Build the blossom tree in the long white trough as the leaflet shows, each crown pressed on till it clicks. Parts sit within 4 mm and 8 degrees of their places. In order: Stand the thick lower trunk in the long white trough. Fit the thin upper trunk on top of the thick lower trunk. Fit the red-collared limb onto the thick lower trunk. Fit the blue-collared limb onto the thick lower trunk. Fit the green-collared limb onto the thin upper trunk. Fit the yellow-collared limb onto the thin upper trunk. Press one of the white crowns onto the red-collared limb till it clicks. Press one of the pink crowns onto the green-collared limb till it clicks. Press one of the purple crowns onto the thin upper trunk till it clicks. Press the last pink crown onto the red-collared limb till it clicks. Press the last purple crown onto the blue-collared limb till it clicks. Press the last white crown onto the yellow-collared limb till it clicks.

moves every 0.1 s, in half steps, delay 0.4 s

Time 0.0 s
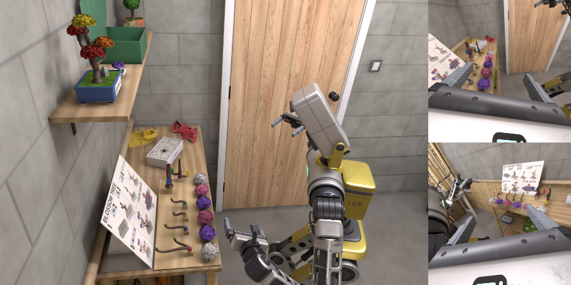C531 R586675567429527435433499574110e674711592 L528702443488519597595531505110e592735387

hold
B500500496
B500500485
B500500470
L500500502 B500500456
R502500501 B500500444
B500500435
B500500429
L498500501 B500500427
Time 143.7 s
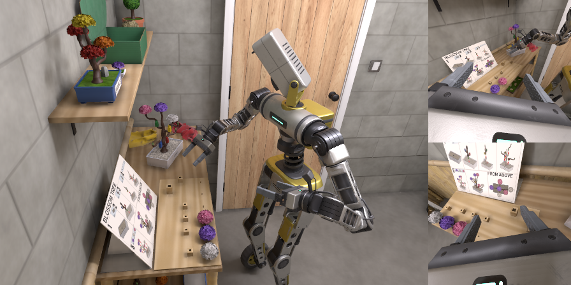C531 R478714544438558447435500576087e543699637 L548665450429519568570531564110e634698446

R544554409500486500500e507542434
R544554409500490500500e501534435
R543552411e505532430
R539548418e520532428
R532538435499498498500e524524441
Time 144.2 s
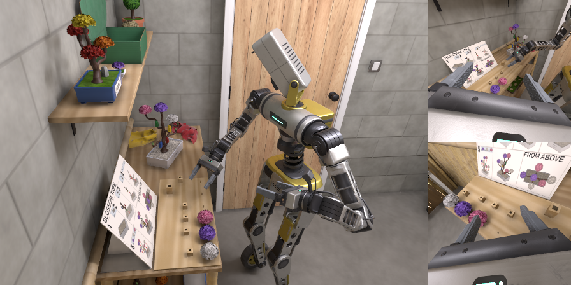C531 R488728521447558438424500565087e541708623 L548665450429519568570531564110e634698446

R521524458
R510512479
hold
hold
hold
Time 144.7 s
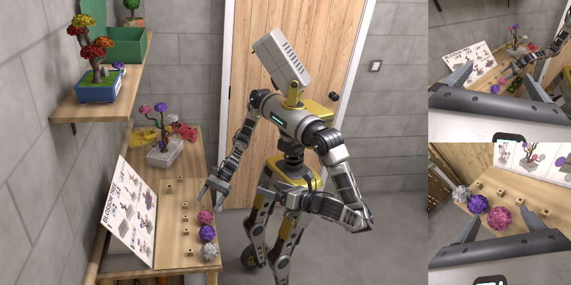C531 R498739502449558436422500563087e545714606 L548665450429519568570531564110e634698446

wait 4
R495522494501500502500
R487544487
R485552483
R487548482
R487542484
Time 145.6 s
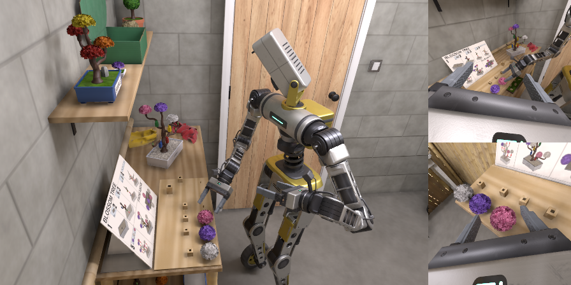C531 R497741501449558436422500563087e545715605 L548665450429519568570531564110e634698446

R489534487
R494520492
hold
hold
R500500500500500500460
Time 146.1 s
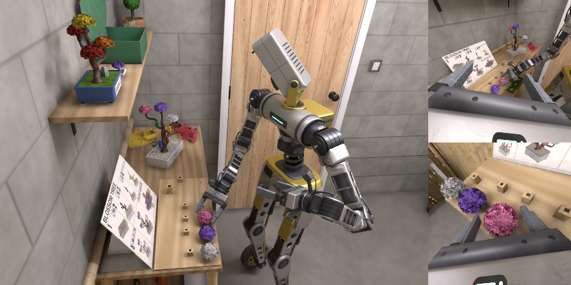C531 R494752497449557436422500563087e545716600 L548665450429519568570531564110e634698446

R500500500500500500460
R500500500500500500460
R500500500500500500490
R500500500500500500490
R500500500500500500490
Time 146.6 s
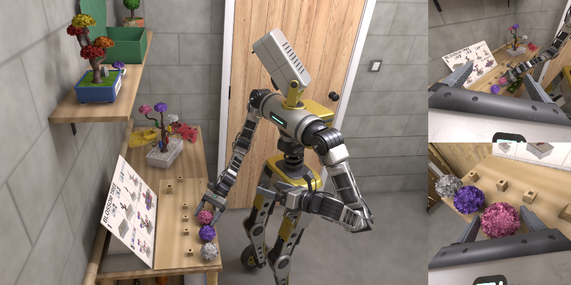C531 R493754496449557436422500563069e544716599 L548665450429519568570531564110e634698446

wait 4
R500480500
R500460504500502500500e501500506
R496450527500508500500
R493454553500514500500
R487464581500522500500
R483474600500528500500e541492560
R483478609500530500500e548488563
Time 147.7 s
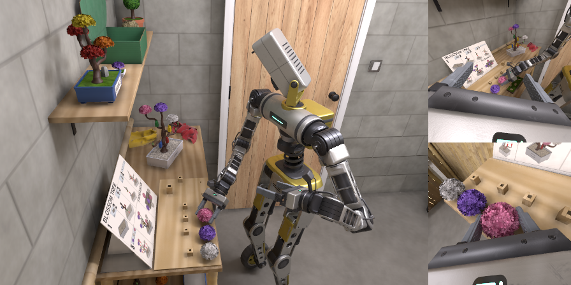C531 R493748497448558437423500564069e545715601 L548665450429519568570531564110e634698446

R484478611500530500500e545484563
R484478611500530500500e541480560
R484478611500530500500e540476558
R484478611500530500500e540472554
R484478611500532500500
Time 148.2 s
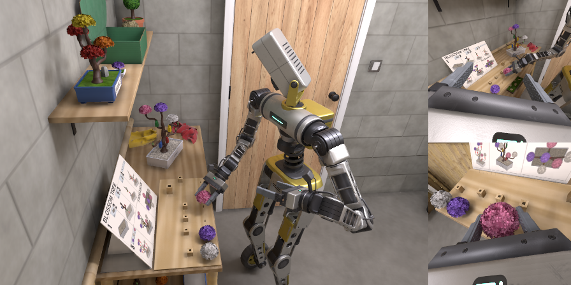C531 R490740521436558450439500579069e554713617 L548665450429519568570531564110e634698446

R485478613500532500500
R487480612500530500500
R487480612500530500500e536462545
R487478612500530500500e538464539
R487478612500530500500e534462537
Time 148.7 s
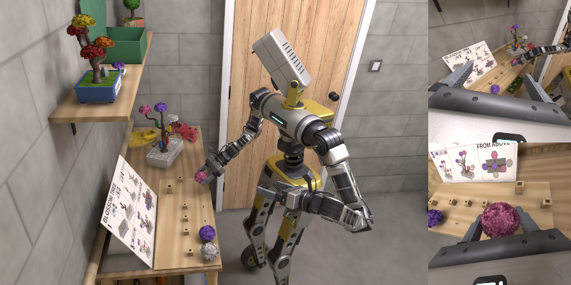C531 R486734551425558469463501593069e564704632 L548665450429519568570531564110e634698446

R487478612500532500500e530460534
R487478612500532500500e530458529
R487478612500530500500e530460525
R489478611500530500500e530464521
R489480611500530500500e528468515
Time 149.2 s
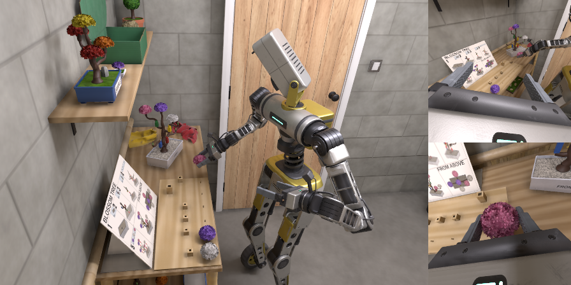C531 R482727584419558493492502600069e573693644 L548665450429519568570531564110e634698446

R489480613500530500500
R489478613500532500500
R489476613500532500500e523492497
R490478610500530500500e529520477
R491478607500528500500e522526473
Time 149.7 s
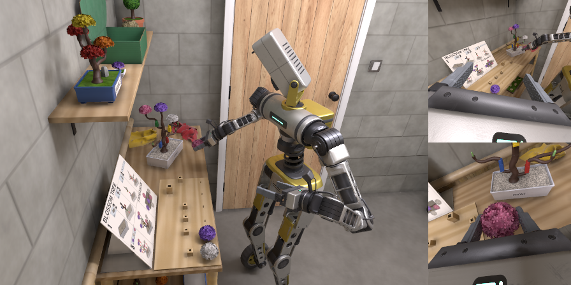C531 R479722611420558512517502599069e580683650 L548665450429519568570531564110e634698446

R492480600500528500500e505514488
R494484577500522500500e496502500
R496490551500514500500e496508496
R497494526e499510494
hold
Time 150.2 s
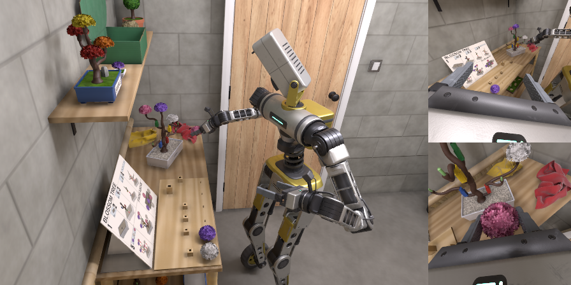C531 R477716640426558533543503590069e585684647 L548665450429519568570531564110e634698446

hold
hold
hold
hold
hold
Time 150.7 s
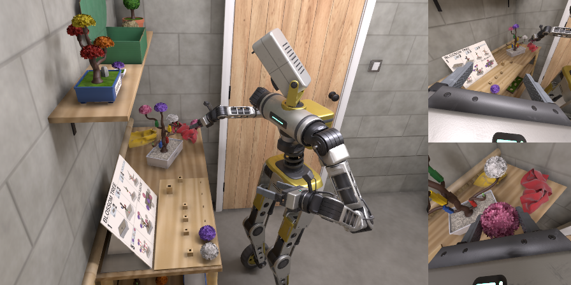C531 R476714650429559539550503586069e585686646 L548665450429519568570531564110e634698446

R475498504
R447496506502502499500
R420496511
R404494514
R400494514
R406496514
R433506509
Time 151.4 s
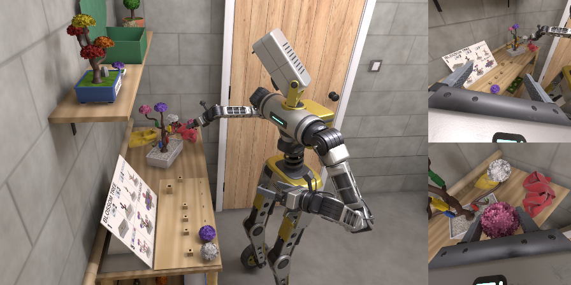C531 R466713651430559540551502586069e574687649 L548665450429519568570531564110e634698446

R462514505
R485516501
R496512500
R502510499e504510494
R502510499
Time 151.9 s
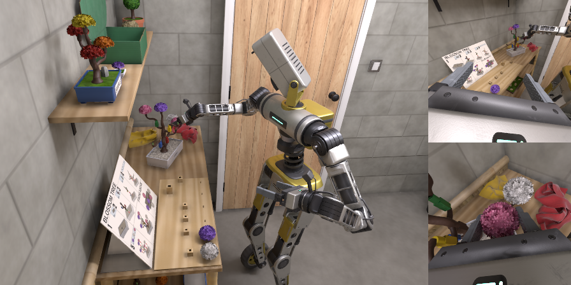C531 R445714654430559541551502586069e553685652 L548665450429519568570531564110e634698446

R499510498
R500510500
R500512500
R502514499
hold
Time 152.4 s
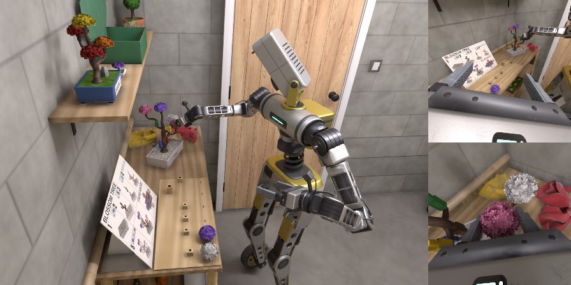C531 R445717654430558541551502586069e553686651 L548665450429519568570531564110e634698446

hold
hold
R501508502498500501500
R504514504495500503500
R505518506493500504500
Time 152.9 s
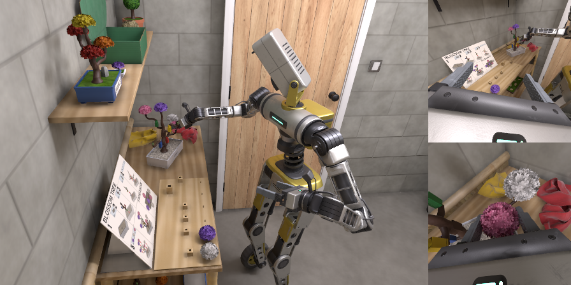C531 R445719654430559540551502586069e554687650 L548665450429519568570531564110e634698446

R504522504493500504500
R504528504492500502500
R505536502491500500500
R504544500490500498500
R504550500491500496500
R504548498
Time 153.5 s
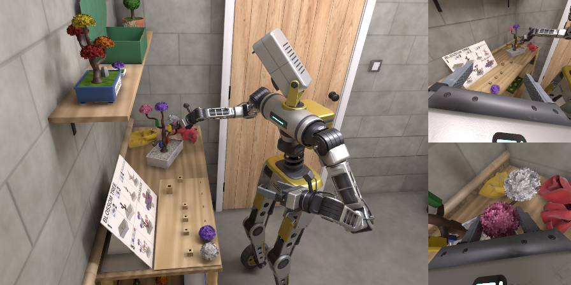C531 R446721656427557537551509586069e557688649 L549665450429519568570531564110e634698446

R502546495494500492500
R500546496
hold
R500542496
R498532496499500489500
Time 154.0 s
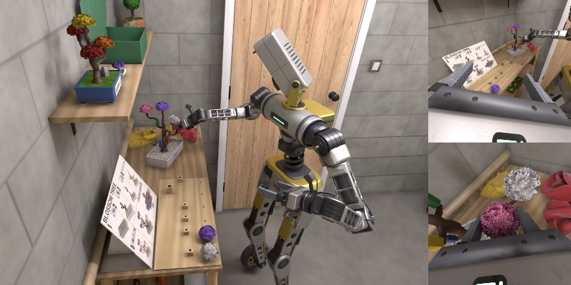C531 R447722656425555535550514585069e559689648 L549665450429519568570531564110e634698446

R497518495504500489500
R495506494507500487500
R495498494508500489500
R492494493508500489500
R492490493509500491500e480496501
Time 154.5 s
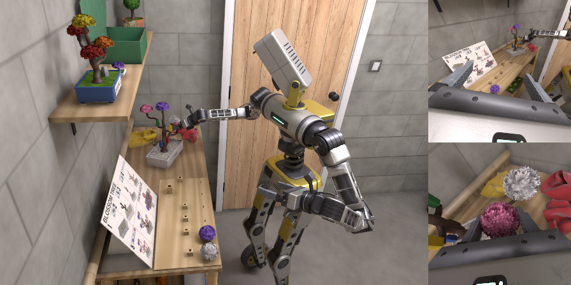C531 R447722656425556536550512586069e558689649 L549665450429519568570531564110e634699446

R495492494e487500497
R498496496502500499510
hold
hold
hold
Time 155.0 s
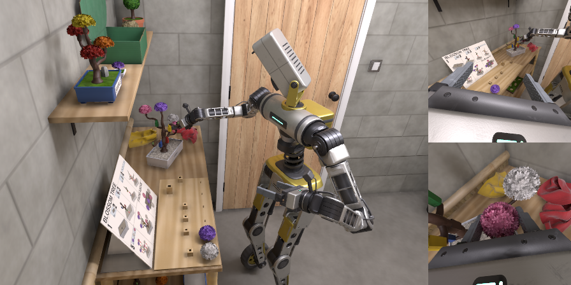C531 R445719654430559541551502586069e554687650 L548665450429519568570531564110e634698446

R502498499
R518488491
R535474480
R547464474
R557464471500498500500
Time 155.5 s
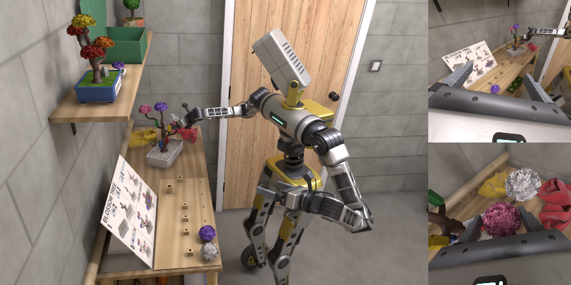C531 R445719654430558541551502586079e554687650 L548665450429519568570531564110e634698446

R573476468500496500500
R587492463500494500500
R582504445502490499500
R566514422502484499507e562508480
R543520402500480500500e534516478
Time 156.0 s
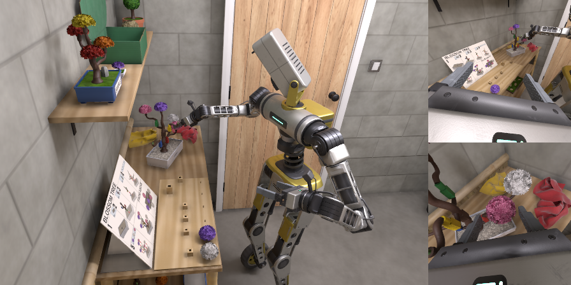C531 R459711647429558539550502587079e565686650 L548665450429519568570531564110e634698446

R525520394500478500500e509520482
R514520390500478500500
R511520389500478500500
R513520388500478500500
R514520390500478500500e478536471
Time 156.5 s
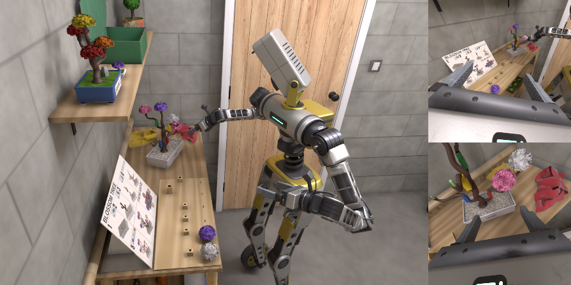C531 R475714626424558529537501593086e578689646 L548665450429519568570531564110e634698446

R514520390500478500500e479540463
R513520388500478500500e478542460
R513520388500478500500e478540455
R515520387499478498500e478540453
R516520389499478498500e481538449
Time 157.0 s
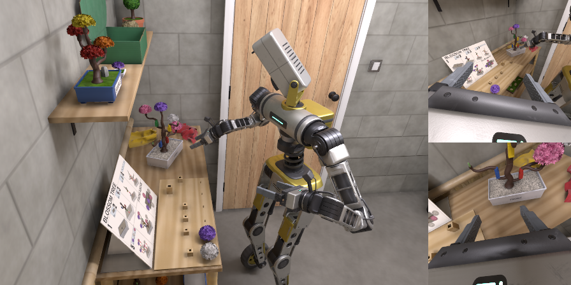C531 R478719599420558516520501598086e573698639 L548665450429519568570531564110e634698446

R516520389500478500500e482536446
R516520389500478500500e483532444
R516518389500478500500e482528442
R516518389500478500500e482526442
R516520389498478501500e482522442
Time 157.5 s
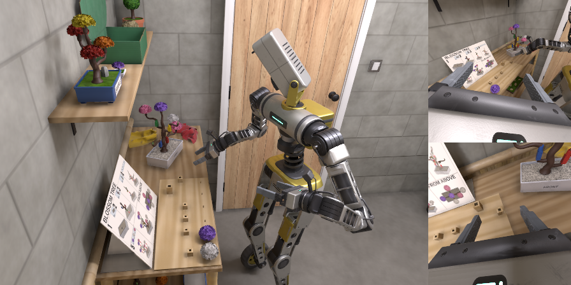C531 R482724569418558500500500600086e567709625 L548665450429519568570531564110e634698446

R518520388497476499500e484520441
R519518390499476498500
R521518391500478500500
R523520390500478500500e461506448
R524520392500478500500e447502453
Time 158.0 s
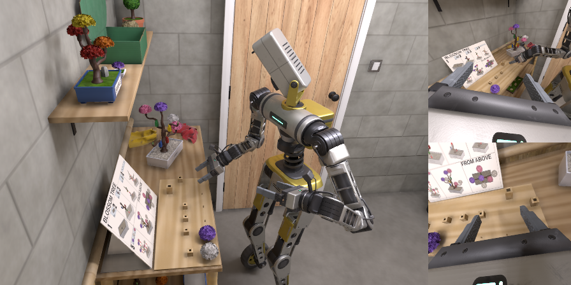C531 R486729539420557484480500598086e562716608 L548665450429519568570531564110e634698446

R525520394500478500500e452500448
R528520392499478498500e461500441
R528518392499478498500e469496437
R528518394500478500500e461490439
R528516403500480500500e464488442
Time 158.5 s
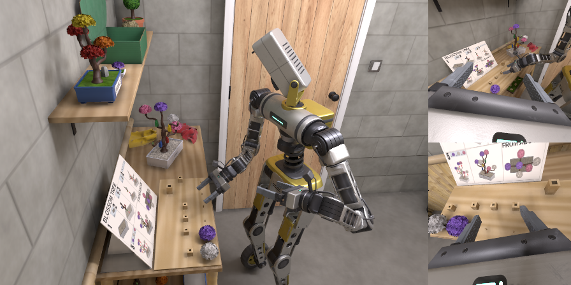C531 R492734510425557468461500592086e553717593 L548665450429519568570531564110e634698446

R521514427500484500500e470488454
R515508450499490498500e482490469
R508504476
hold
hold
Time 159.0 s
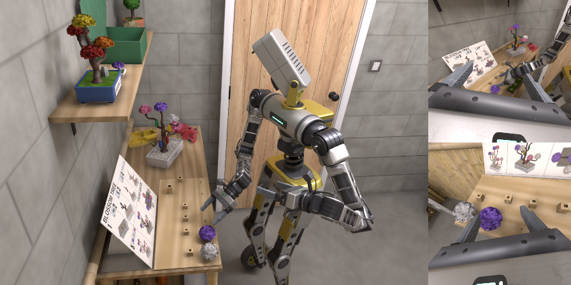C531 R499739482432558454444499583086e544715577 L548665450429519568570531564110e634698446

hold
hold
hold
hold
hold
hold
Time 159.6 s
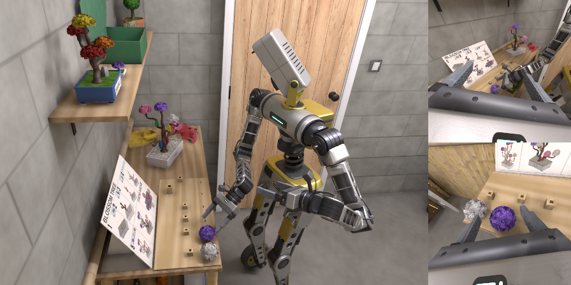C531 R501740477434558452442500581086e543714575 L548665450429519568570531564110e634698446

hold
R501500502
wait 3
R491522496
R484542490501498502500
R480550488
R482546487
R485542488
R487534488
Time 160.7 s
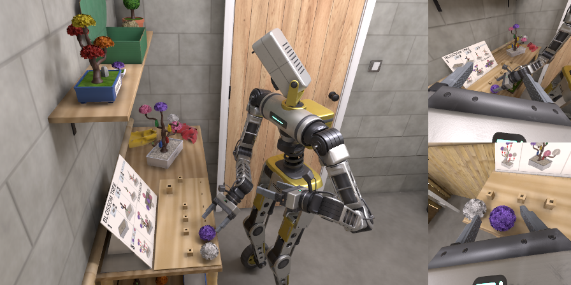C531 R500743477434558452442500581086e542714575 L548665450429519568570531564110e634698446

R493520495
R497506499
hold
R500500500500500500460
R500500500500500500460
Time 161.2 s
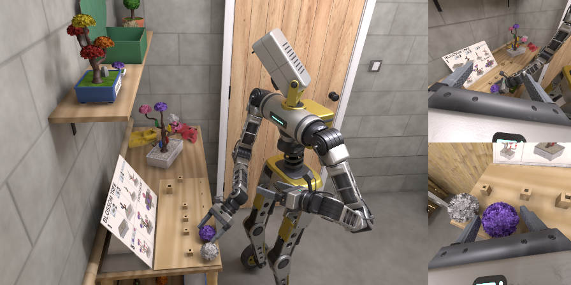C531 R495754474434558452441499581086e541713571 L548665450429519568570531564110e634698446

R500500500500500500460
R500500500500500500490
R500500500500500500490
R500500500500500500490
hold
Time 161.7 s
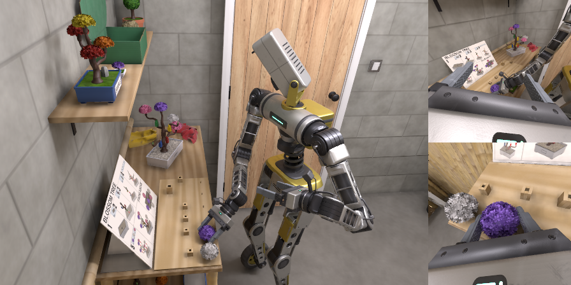C531 R495754474434557452441499581071e541713571 L548665450429519568570531564110e634698446

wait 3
R500478500
R500456500
R496436506499506498500
R491426518501512497500
R475426544504518496500
R458436568504520496500
R447448582504520496500
R443458587504518496500e485504541
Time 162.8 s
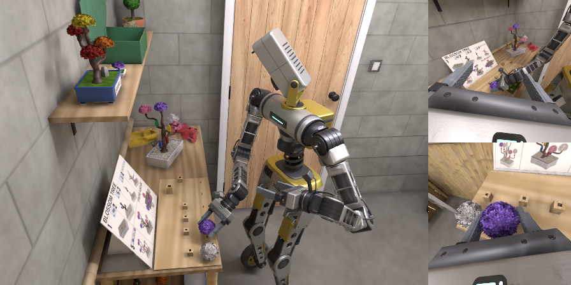C531 R494742476433558455444500583071e540713572 L548665450429519568570531564110e634698446

R442464590503516496500e486502543
R442468590502516495500
R440470590502516495500
R440470590503514496500
R438472591503514496500
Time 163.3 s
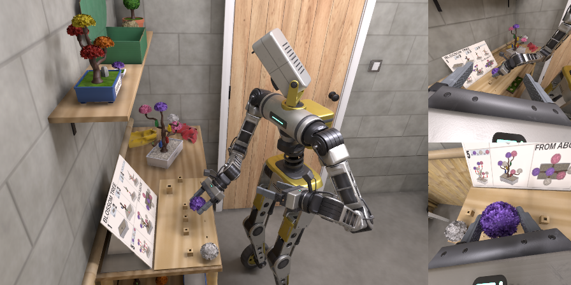C531 R481728497429563468459499591071e536714582 L548665450429519568570531564110e634698446

R438474591503514496500e479490544
R440476590503514496500e483488542
R440476590501514497500e482486545
R440474590501514497500e479482547
R440476590502514499500e481482547
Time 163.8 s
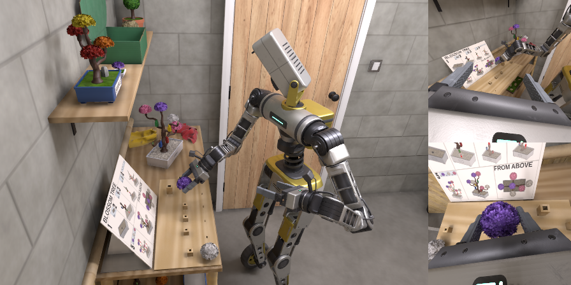C531 R465720521428566479471499596071e529711595 L548665450429519568570531564110e634698446

R440476590501512502500e484480548
R439478593499512503500e488480548
R439478593500512504500e491480549
R439480593501512506500e495478547
R440482590500510509500e499478547
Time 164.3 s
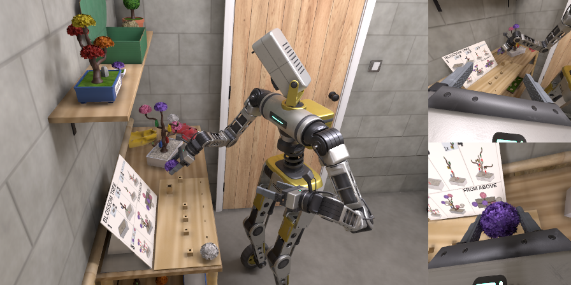C531 R449714546427568488483499598071e524707607 L548665450429519568570531564110e634698446

R445482586499508512500e505482545
R457486566499506512500
R472492543498504510500
R487496522501502506500
hold
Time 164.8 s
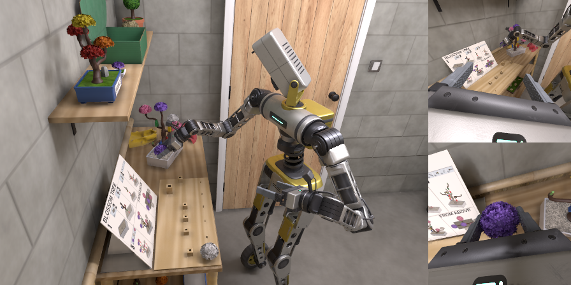C531 R433708570422562495492498600071e523701620 L548665450429519568570531564110e634698446

hold
hold
hold
hold
hold
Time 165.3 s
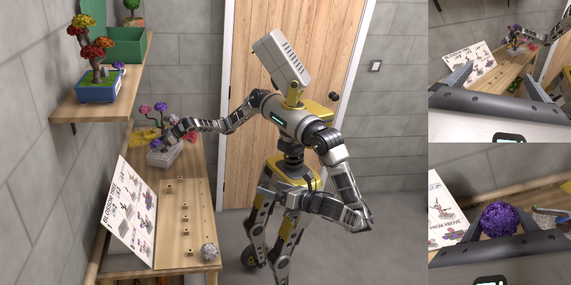C531 R429707576419559496494498600071e524700623 L548665450429519568570531564110e634698446

R492500515498500501500
R482498536
R471494559
R466492571e501476533
R465494573e502478530
R470500564e502480526
R479508547e502488517
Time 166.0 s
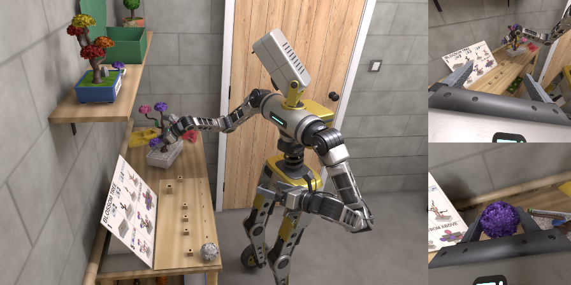C531 R426707583419558496494499600071e524697627 L548665450429519568570531564110e634698446

R488514526
R496514509
R499510503
R502510499
R502510499
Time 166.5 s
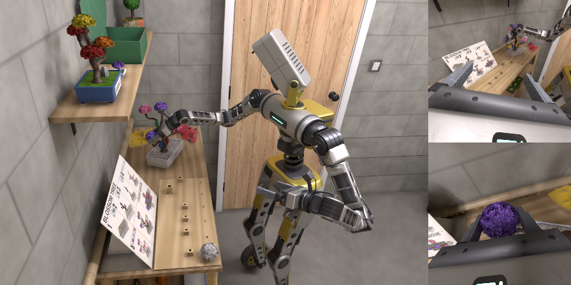C531 R419708597419558496494499600071e525693633 L548665450429519568570531564110e634698446

R499510498
R500510500
R500510500
R500510500
hold
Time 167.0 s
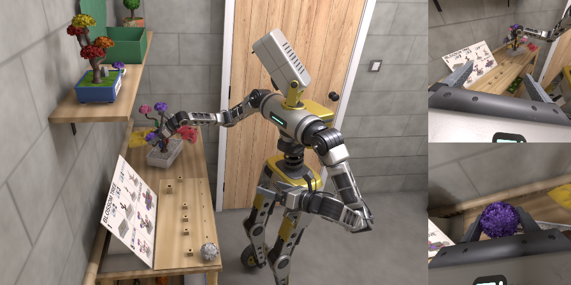C531 R419710597419559496494499600071e526694633 L548665450429519568570531564110e634698446

R500502500
hold
hold
R501506497504500498500
R501514493505500497500
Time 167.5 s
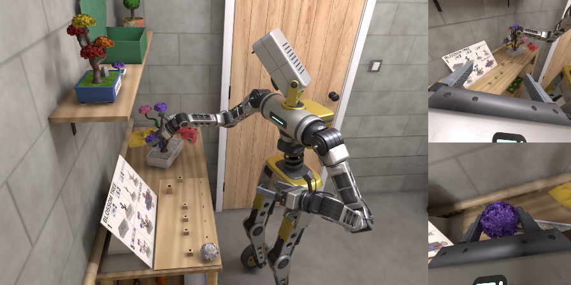C531 R419712597419558496494499600071e526694633 L548665450429519568570531564110e634698446

R499516489508500498500
R500516491510500497500
R499518494509500496500
R499520494507500496500
R499526494506500495500
R502532495505500493500
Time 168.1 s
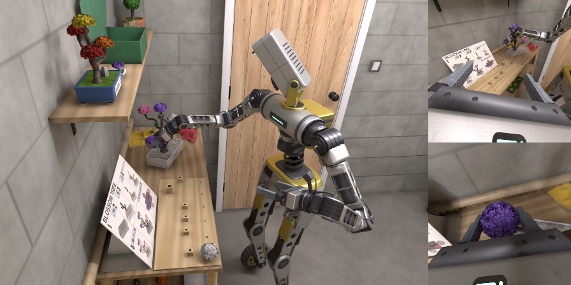C531 R419714596420560500494492599071e525695631 L548665450429519568570531564110e634698446

R503536496505500493500
R501542497506500490500
R502548499505502488500
R502554499505502488500
R504552500
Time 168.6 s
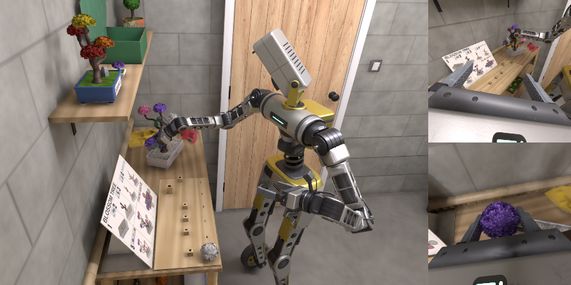C531 R419716594421561504494485599071e523695629 L549665450429519568570531564110e634698446

R504548500502500490500
Re506512490
hold
hold
R505536502496500493500
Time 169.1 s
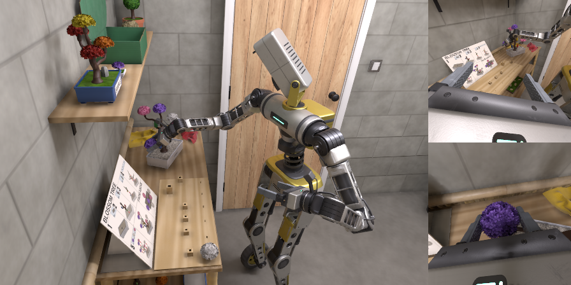C531 R418717594421561507494482598071e522695627 L549665450429519568570531564110e634698447

R506524504491500496500
R504514504487500497500
R504508503488500499500
R504502504488500499500
R503496505487500502500
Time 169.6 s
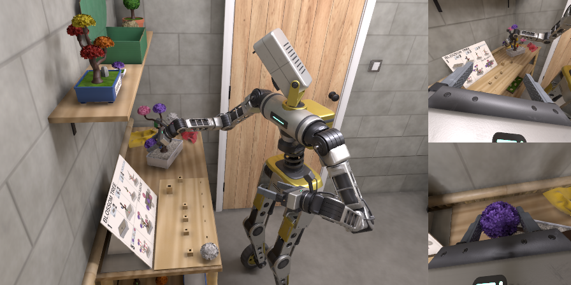C531 R418716594421561505494484599071e523696628 L549665450429519568570531564110e634698446

R504492507486500503500
R504490507487500504500
R503492505
R501496502497500499511
hold
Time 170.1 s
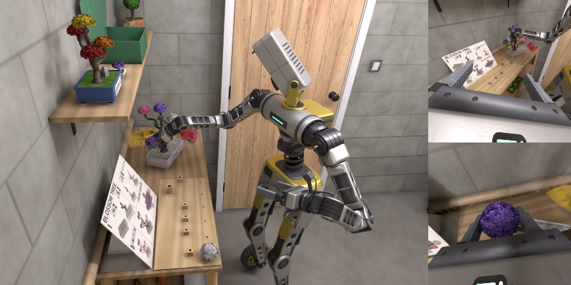C531 R419714596419559499494493600071e525695631 L548665450429519568570531564110e634698446

hold
hold
R503500501
R519488502
R539474503e525500519
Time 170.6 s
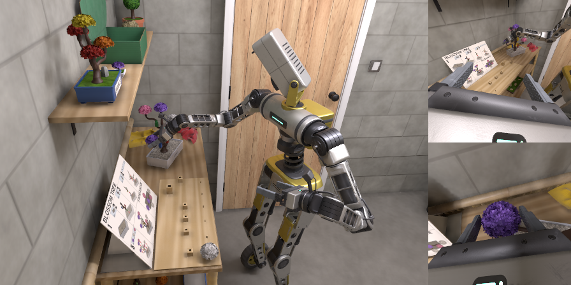C531 R420713596419559497494497600082e526694633 L548665450429519568570531564110e634698446

R555464499
R564464490498498501500
R571480467498492501500
R575502440500486500500e538514505
R576516424500482500500e535522494
R575520418500482500500e532524488
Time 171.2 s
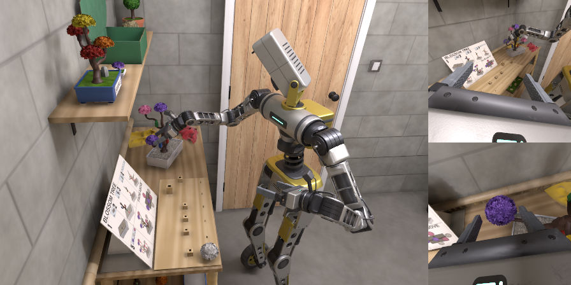C531 R432705595419558495492497600082e532694638 L548665450429519568570531564110e634698446

R571522415500480500500e526524485
R568524412500480500500e521524480
R563526408500480500500e516526474
R559524403497478499500e511528468
R553524400497476499500e505528462
